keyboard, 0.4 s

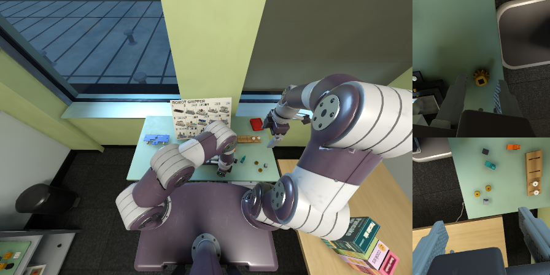R 278 521 339, 0 100 0, 0 0 100, 94. L 98 852 280, 0 100 0, -37 0 -93, 38. Base. Head 0 58. Camera 915, 0 85 53, 100 0 0

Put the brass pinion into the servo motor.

L> f2
